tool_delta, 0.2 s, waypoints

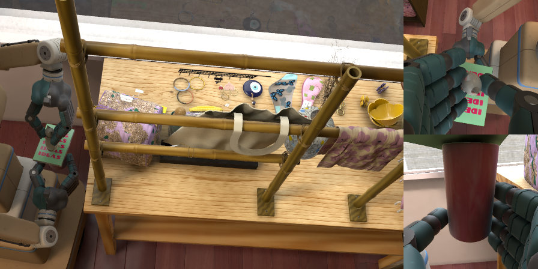R -328 1714 687, 6 -3 100, 100 8 -6, 61, tips 0 -45 180, 43 41 183, 14 41 183, -14 41 183, -43 41 183. L -320 1490 703, -8 78 -62, -100 -10 1, 15, tips 0 24 180, 43 -17 183, 14 -17 183, -14 -17 183, -43 -17 183. Camera 2448, 10 90 43, 99 -11 0

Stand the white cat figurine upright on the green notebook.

R500500500500501501485t500523496i500488497m500488497r500488497l500489498 L500501503501500503486t500491497i500504499m500506498r500506498l500504499
